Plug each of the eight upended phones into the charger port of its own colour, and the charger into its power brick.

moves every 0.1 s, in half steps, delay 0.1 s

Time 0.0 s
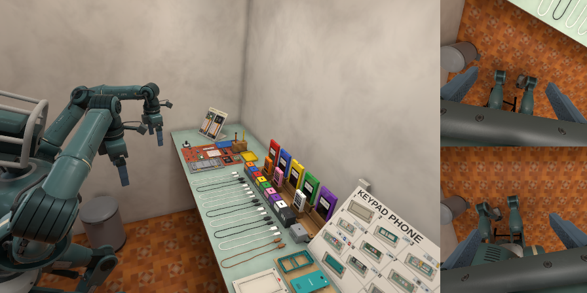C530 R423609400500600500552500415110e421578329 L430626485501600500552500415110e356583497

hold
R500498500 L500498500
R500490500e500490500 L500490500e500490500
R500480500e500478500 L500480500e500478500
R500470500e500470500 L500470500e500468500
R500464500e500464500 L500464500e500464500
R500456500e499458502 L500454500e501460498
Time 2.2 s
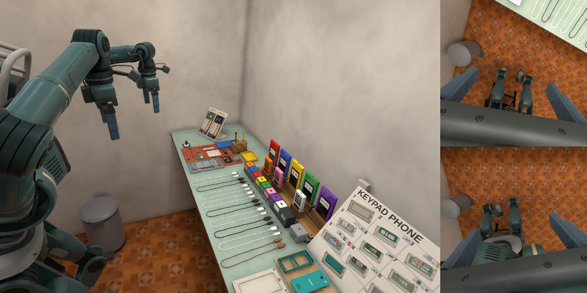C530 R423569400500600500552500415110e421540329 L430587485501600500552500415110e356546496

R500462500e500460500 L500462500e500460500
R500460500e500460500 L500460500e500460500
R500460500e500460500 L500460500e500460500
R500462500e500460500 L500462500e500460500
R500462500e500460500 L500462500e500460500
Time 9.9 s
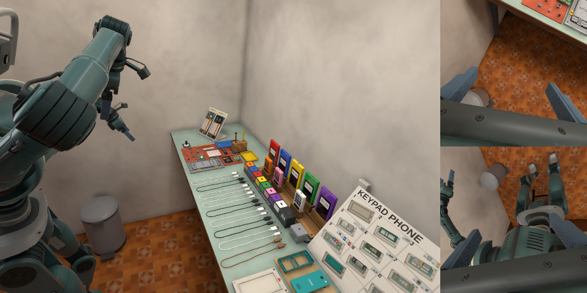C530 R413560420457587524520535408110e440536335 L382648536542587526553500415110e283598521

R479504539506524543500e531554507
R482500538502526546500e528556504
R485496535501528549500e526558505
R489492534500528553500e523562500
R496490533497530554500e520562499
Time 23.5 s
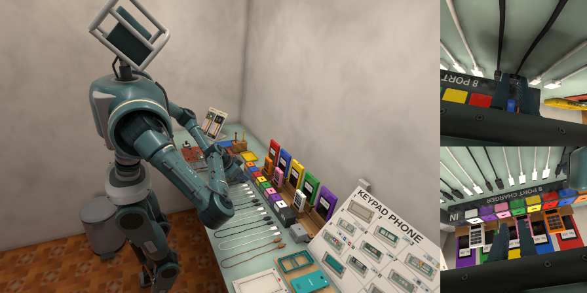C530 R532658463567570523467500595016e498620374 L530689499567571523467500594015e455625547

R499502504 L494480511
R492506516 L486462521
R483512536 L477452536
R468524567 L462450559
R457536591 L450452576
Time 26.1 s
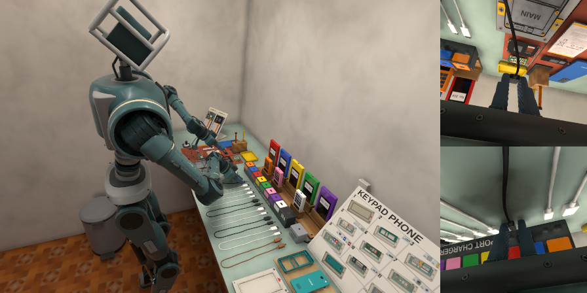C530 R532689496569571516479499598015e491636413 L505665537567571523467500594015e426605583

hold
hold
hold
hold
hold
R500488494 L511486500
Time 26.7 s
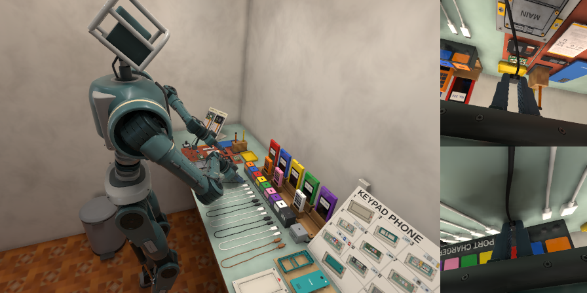C530 R532689496569570516478499598009e491636414 L505666537567571523467500594015e426605583

R498466493 L525470496
R496428494502502501500 L543446492498498499500e535476497
R496402488506508502500 L558426491494494498500
R502402484521522505500 L560424492483484494500
R509416480537538509500 L552434491470470489500
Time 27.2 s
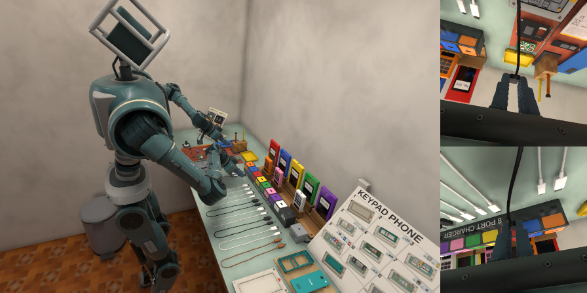C530 R531675494569571516481497598009e494633410 L513655535567571523465502594015e433601582

R514430479551552512500 L542444494457454485500
R516438478559560512500 L536454496447444481500
R519440477563564514500 L534458495443440480500
R521442478565564514500 L532460494443438480500
R521442478564564516500 L529466491443440480500
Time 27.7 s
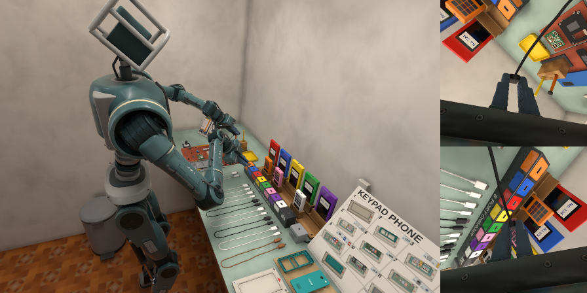C530 R535655489568571517530451582009e491636406 L525640534567571522434544561015e439602579

R519442477562564516500 L526478488443440480500
R518442479562564516500 L516500480443440480500
R520444479562566516500 L506522472443438482500
R522446486564566516500 L501534468442438479500
R525452494564564516500 L499540466442440479500
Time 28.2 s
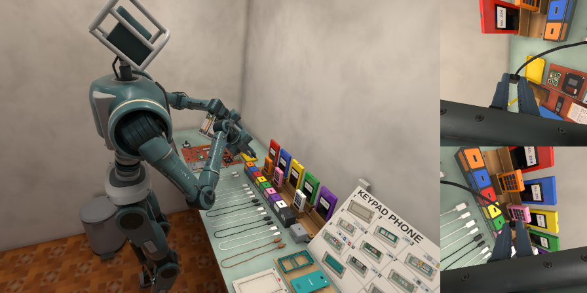C530 R540639482568571519571430510009e483641412 L530637529567571523430570486015e443613570

R534462512564564518500 L497542465443440480500
R541474527561564519500 L496542464443440480500e490558450
R546478538562564518500 L497542465443440480500
R549480543562564518500 L497540465441440481500
R549484541558558516500e509470552 L496540463441440481500
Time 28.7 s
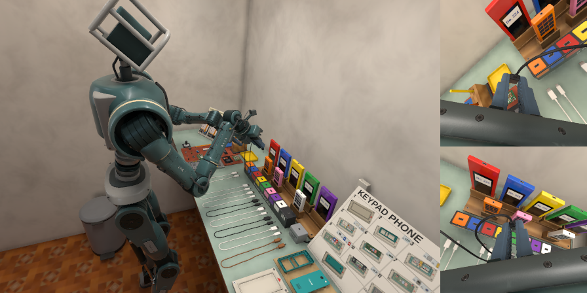C530 R552629488567571522559468426009e477639436 L530649519567571522477548416015e439633553

R550490539550550514500e536468519 L497542465443440480500
R555500530533534509500e550470496 L506540470449446482500
R555510524518516504500e542474494 L514536479459456485500
R543512515e526482499 L528530493474472491500
R526508509e513488500 L538524505487486495500
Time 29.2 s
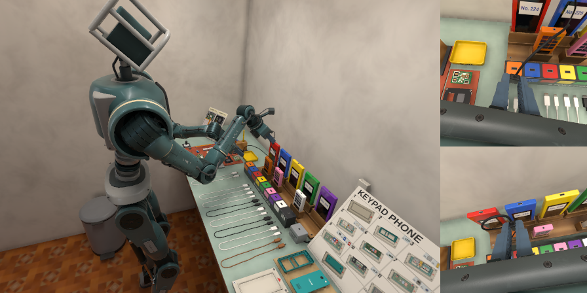C530 R565628496567571523532500405009e485632438 L531659511567571522525506403015e434643540

R514504503e506494500 L535516510
R504502499500500500500e503498499 L525508509
L513502505500500500500
hold
R500500500
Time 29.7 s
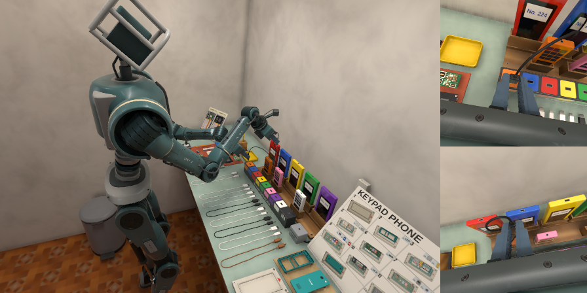C530 R568629497567571523532501405009e487631438 L539663513567571522532500405015e438642537

hold
L500502500
L501512503498500499500
L503522503
L506528506498498499500
L509528505496498499500
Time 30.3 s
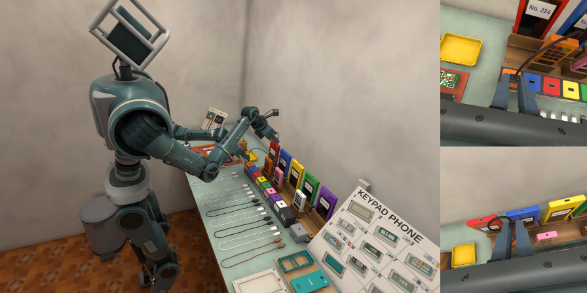C530 R568629497567571523532501405009e487631438 L539666514567571522532499405015e437642537

L513520507
L515508505
L511504504
L504508501499500502500
L498516499
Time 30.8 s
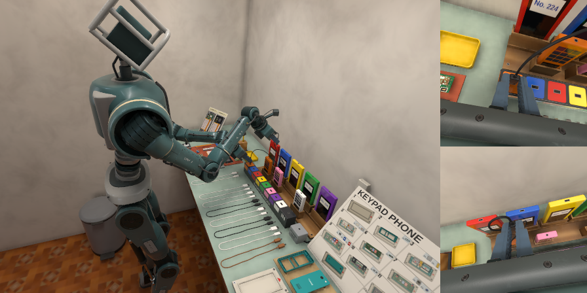C530 R568629497567571523532501405009e487631438 L542670515567571521533498405015e438642536

L496524501501500504500
L494530500499498508500
L491536501499498510500
L491542501498500512500
L489542502
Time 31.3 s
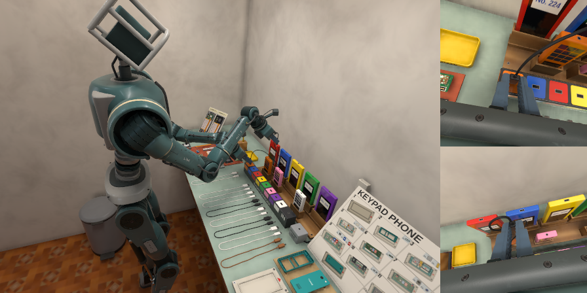C530 R568629497567571523532501405009e487631438 L542671515567571522533498406015e438642535

L494520500498500506500
L498506499500500500500
L500502500
hold
hold
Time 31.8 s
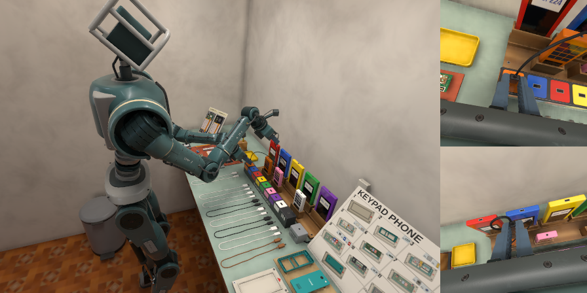C530 R568629497567571523532501405009e487631438 L542672515567571522533498406015e438643535

hold
hold
L500502500500500500511
hold
L500502500
hold
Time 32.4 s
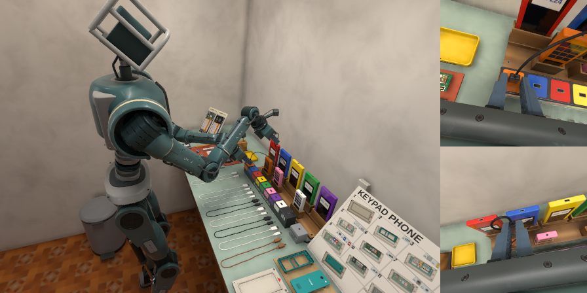C530 R568629497567571523532501405009e487631438 L542673515567571522533498406026e437643535

L498498499
L491488497
L481474493
L470460489e489502513
R498502499 L460448492
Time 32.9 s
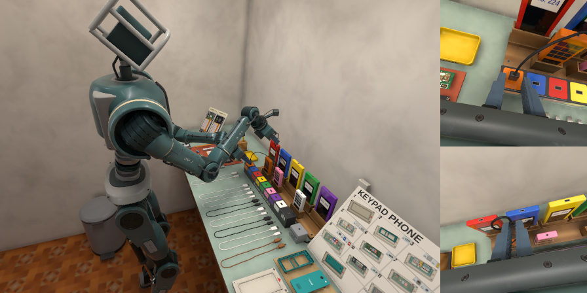C530 R568629497567571523532501405009e487631438 L539669514567571522533498406026e436643536

R489508502 L449434505
R473516503 L443424518
R451532508 L438416531
R435544511 L437414539
R447546511 L447430534
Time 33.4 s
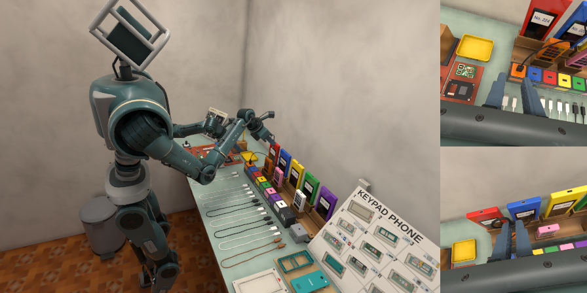C530 R562633498567571523532501405009e483634437 L526651517567571521532498405026e431643542

R470540513 L464450523e494490528
R504532514 L483474513
R529524514
R532514511
R521508507
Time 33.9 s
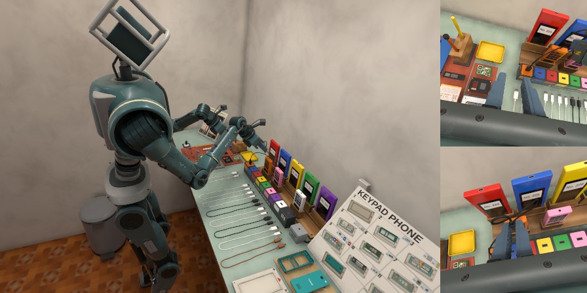C530 R558643502567571523532501405009e477638437 L517640522567571522533498405026e429641548

R509502503
hold
hold
R502512501
R504524501500498500500
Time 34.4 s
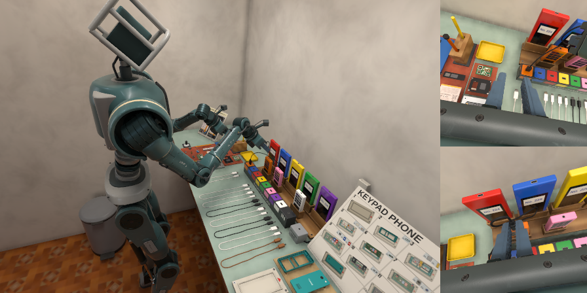C530 R561644503567571523532501405009e479637437 L517640522567571522533498406026e429641548

R508526503
R511522504
R513514505
R509510503
R504510501
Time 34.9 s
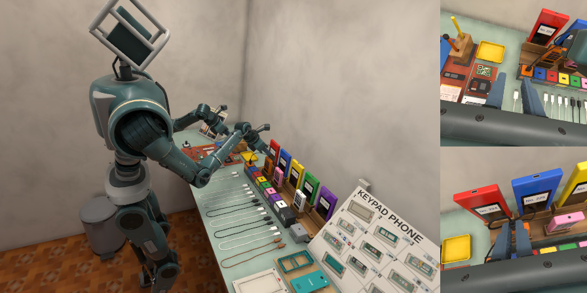C530 R563650504567571524533501405009e479637437 L517640522567571522533498406026e429641548

R500514500
R499522497497500503500
R497530497496500505500 L500500500
R497534497497500508500
R496538494
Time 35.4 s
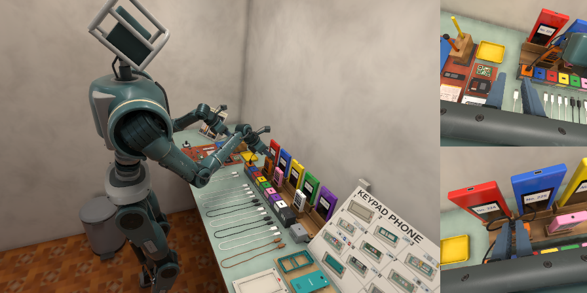C530 R564653504567571524533501405009e479637437 L517640522567571522533498406026e429641548

R494544494494500511500
R494544494
R497522497496500505500
R500506500500500500500
R502502501
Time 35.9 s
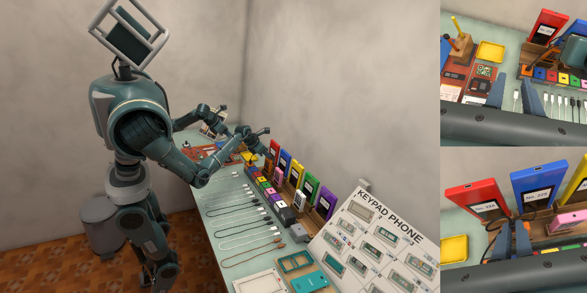C530 R563654504567570524533501406009e478637436 L517640522567571522533498406026e429641548

hold
R500502500500500500500
hold
hold
R500502500500500500517
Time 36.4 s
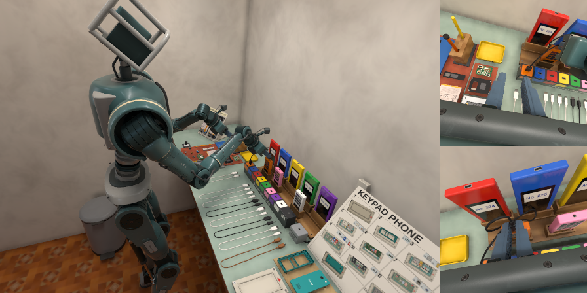C530 R564654504567570524533501406009e478638436 L517640522567571522533498406026e429641548

hold
hold
hold
R500496500 L497500501
R494490498 L490500505
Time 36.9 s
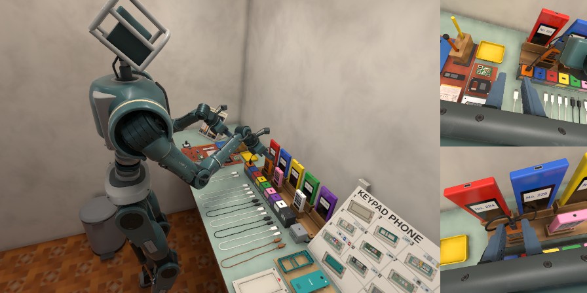C530 R564654504567570524533501406026e478638436 L517640522567571522533498406026e429641548

R487480495 L478500507500502500494
R472466490 L468504508506506502500
R460456486496496499500 L462508506515516505500
R456460480482482496500 L476514489533532509500
R454472473467466491500e508512460 L495520471548548515500
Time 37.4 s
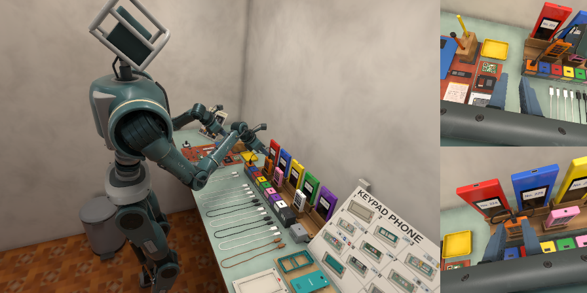C530 R556646501567570524536498407026e476640434 L510641524567571521524507403020e423640554

R452486468453452483500e516512442 L508524458557558520500
R451496466443440480492 L512526453560564521500
R451500466437434480500 L514526454561566519500
R453502464437434480500 L514528454561566519500
R463506459437434480500 L515528452560566521500
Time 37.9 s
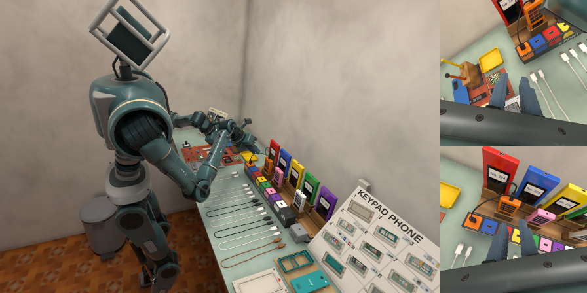C530 R543643492567570524570451448018e482642416 L513647512567570522465557425020e435633557

R478510454435434479500 L515526452560564521500
R495516449435434479500 L515526452561564519500
R509522446437434480500 L515526452563566520500
R514524443439434481500 L514526454562566522500e558462485
R516522444437436480500 L514526454560564521500e558462480
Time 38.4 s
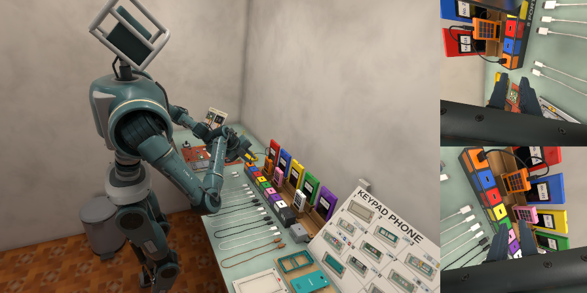C530 R540647479567570523563429531018e492634394 L517655499567570522428569501020e450624554

R516522444437436480500 L515526452560564521500e556464473
R516522444437434480500 L515526452560566521500
R516522444439434481500 L514526454560566521500
R513522445438436482500 L513530458561564519500
R512522447439438481500 L513536469555558517500
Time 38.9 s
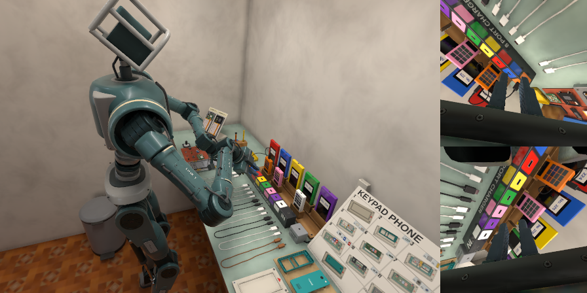C530 R544654463567570523511460591018e498619375 L521662486567571522442531576020e465614545

R514520450445442483500 L516546480543548515500
R511514462458456487500 L515556493528530512500
R506508477473472493500 L515560501513516505500
R501506490487486495500 L509548503504506501500
R501502498496496499500 L505530504
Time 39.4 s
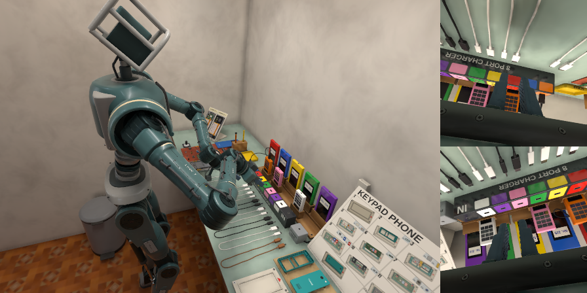C530 R547658453567571522469500595018e499611366 L525676483567570523468500595020e467614539

L502514501
L500504500
hold
L499500502
hold
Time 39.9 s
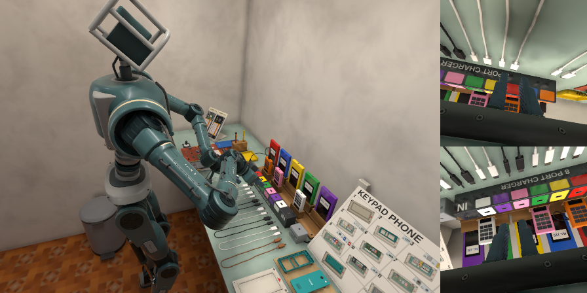C530 R547658453567571522469500595018e499611367 L525679483567571522468500595020e467615538

hold
L509512503
L519524507
L526532509
L528536512500498500500
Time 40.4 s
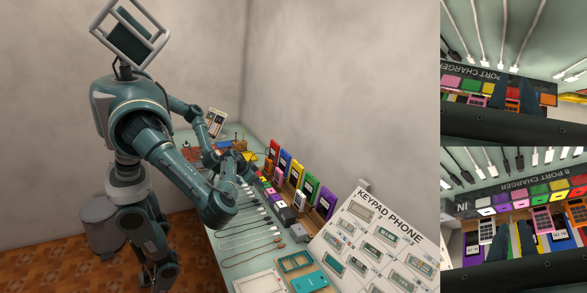C530 R547658453567571522469500595018e499611367 L529684484567571523468500595020e467616537

L524530511
L519522507
L515516505
L511512504
hold
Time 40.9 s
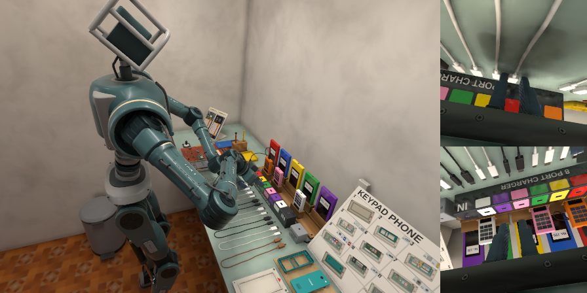C530 R547658453567571522469500595018e499611367 L534689486567571523467500594019e466618534

L504504501500500500481
hold
L501504503
hold
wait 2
L500494506
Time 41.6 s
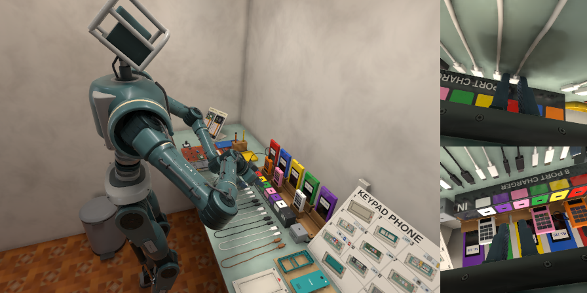C530 R547658453567571522469500595018e499611367 L534689486567570523468500595015e466618534

R499500502 L496482511
R490504511 L486462521
R479508524 L475450536e497468556
R458518547 L462448559e488464576
R441526566 L449454577500500500500e472464592
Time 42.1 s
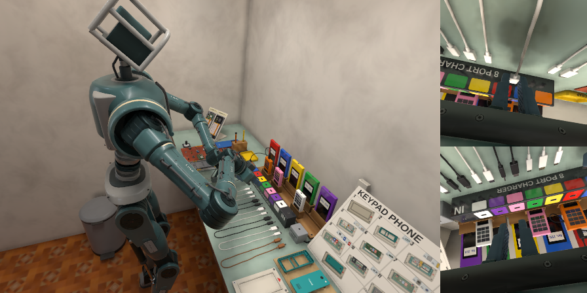C530 R542660459567571522469500595018e499615371 L529679494567571523467500595015e465612546

R431530575 L441456587
R433530574 L438458591
R446538562500498500500 L441460589
R466544547 L445462582
R488552528 L459472562
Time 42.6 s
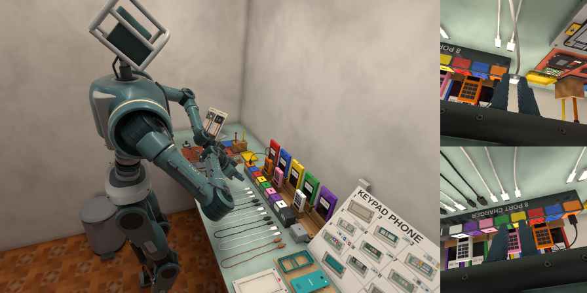C530 R527670476567571522468500595018e498627389 L513668518567571523468500595015e450602571

R504554514 L473482539500500500500
R511542504 L488492517
R508528503 L498498506
hold
hold
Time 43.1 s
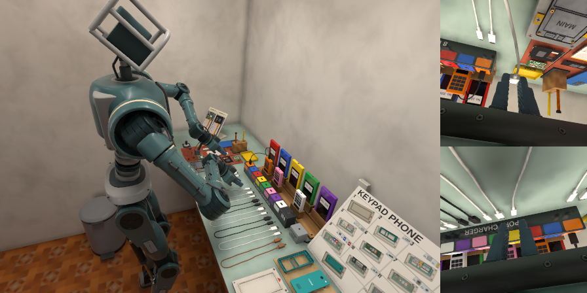C530 R528679479567571523468500595018e496630392 L509666523567571523468500595015e445599576

R500500500
hold
R502502501
R509510503500506500500
R519520507500512500500
R524530511500516500500
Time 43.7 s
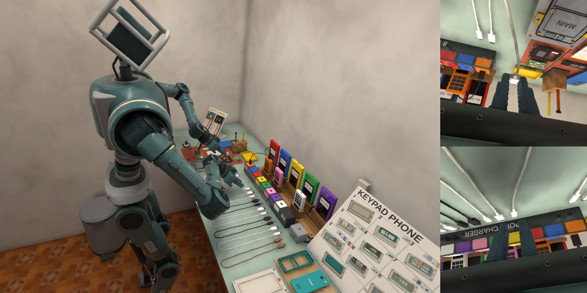C530 R530681479568571521471500596018e496630392 L509666523567571523468500595015e445599576

R528536512500516500500
R526530511500512500500
R521522507
R516516503
R510512501
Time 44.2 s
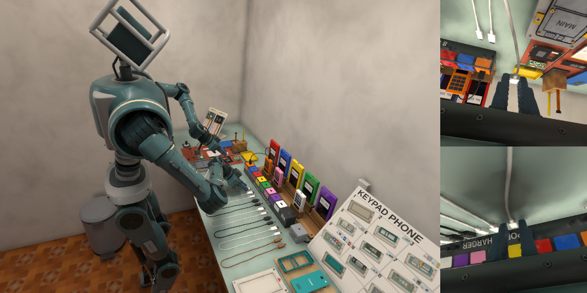C530 R536689482569571513481500598018e494633401 L509666523567571523468500595015e445599576

R506506500
hold
hold
R504506499500500500483
hold
hold
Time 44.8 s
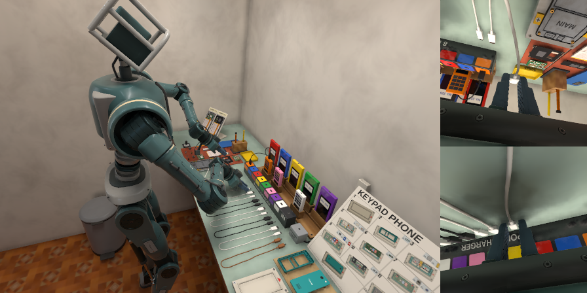C530 R537689482569571515480499598012e494633401 L509666523567571523468500595015e445599576

hold
hold
hold
R505488493 L511488498
R506464489500502500500 L525470496
R509428486502504501500 L545446493498498499500
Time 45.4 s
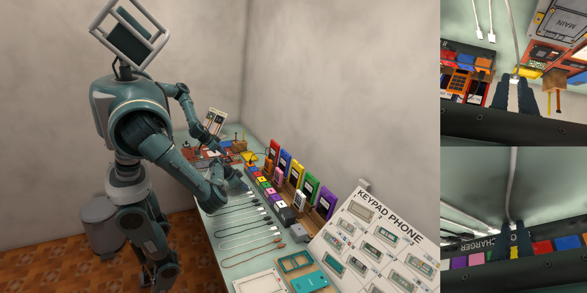C530 R537687481569571514481500598011e495632399 L511664523567571523468500595015e447598576

R512404479506506500500 L559428489494496498500
R516400474522520504500 L559426489485484495500
R516408472537538509500 L552434491470468489500
R516418474551552512500 L545446493457454485500e514496490
R515424476559560512500 L538454494447444481500e510510489
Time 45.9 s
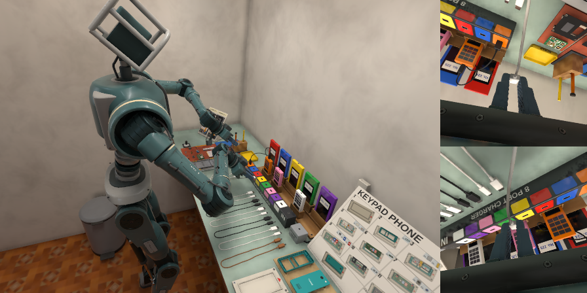C530 R541663475569571515502478598011e498628391 L525646521567571522452518586015e453592573

R515426476564562512500 L534456495443440480500
R515426476566564513500 L532460494443438482500
R516426478565564514500 L531466492443438482500
R516430480564564516500 L527478488443440480500
R521438488562564516500 L516500484444440478500
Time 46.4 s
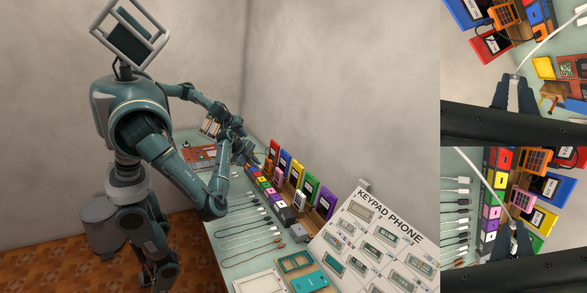C530 R545642469568571518556434550011e493633391 L534635519567571523425562526015e455600568

R527448503562564516500 L505522479442438479500
R537466526564564516500 L499538472442440479500
R547484546564564516500 L495544471443440480500
R552492557562564516500 L495546471443438480500
R553494561562564516500 L495546471443440482500
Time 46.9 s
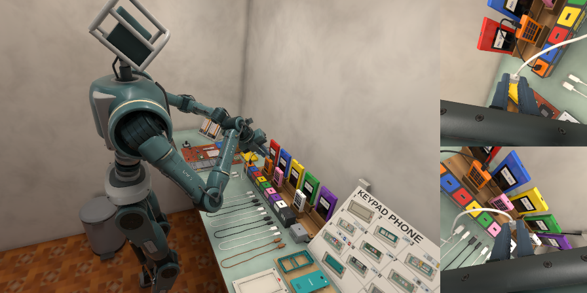C530 R555632474567571520573440467011e490637412 L535643512567571523447567448015e453618558

R553494561564564516500 L494546470443440482500e479558457
R553494561562562518500 L494546470442440479500e476558453
R554496557558556516500 L496546469442440479500e472560448
R556500552548550513500 L497546471443440480500e471556445
R557506542533534508500 L502542475449446482500e474544448
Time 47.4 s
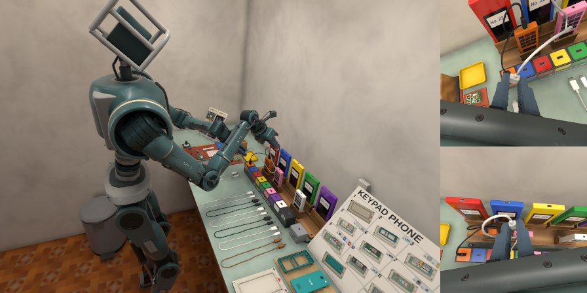C530 R569631490566572522542489410011e488632436 L534656504567571522501529404015e446634545

R555512530516516502500 L510540482457456485500
R545512518506504500500 L527534495474472491500
R531508509 L540526508487486495500
R515504505501500498500 L536514511
R504500501 L523508508
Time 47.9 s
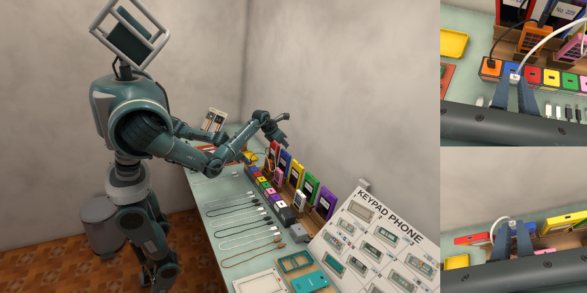C530 R581633497566571523532501405011e491626440 L540665502567571523532500405015e445638536

L511502504500500500500
hold
L500500500
hold
L500502500
L504512501499500497500
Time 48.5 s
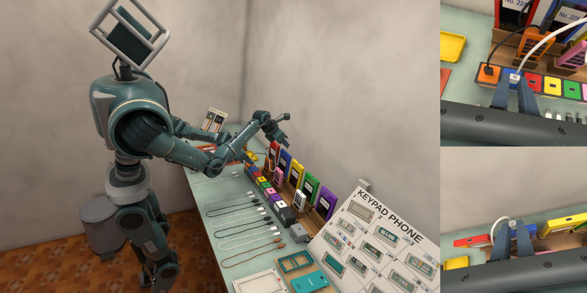C530 R581633497567571523531501405011e491626440 L542666503567571522532500405015e446637536

L508520503499498497500
L511518506
L515512505498500499500
L513508505
L506510502
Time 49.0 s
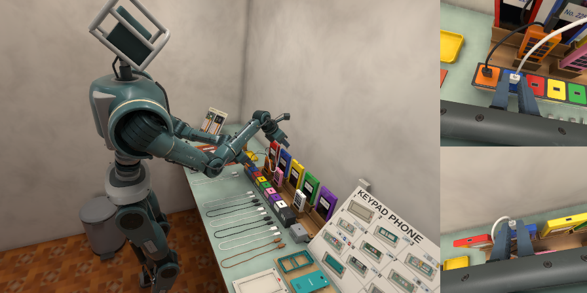C530 R581633497567571523531501405011e491626440 L545670504568570522532498405015e446637535

L499516502499500502500
L496522501501498504500
L495528502500498506500
L492534504499500508500
L490534503499500508500
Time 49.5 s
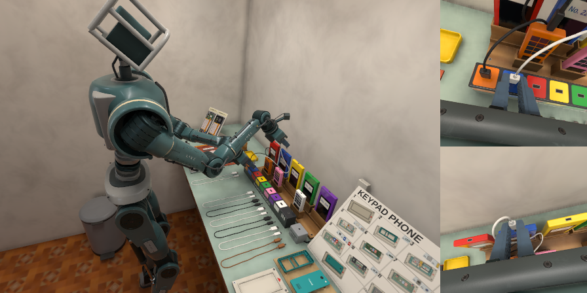C530 R581633497567571523531501405011e491626440 L546672504568570522533498406015e446638534

L490534505499498510500
L493522502500498506500e501500504
L497506501500500500500
L500504500
hold
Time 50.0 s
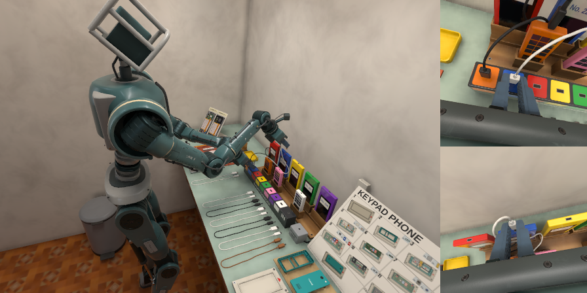C530 R581634497567571523531501405011e491626440 L546672504569569522533498405015e446638535

L500504500500500500500
hold
hold
L500504500499500502511
hold
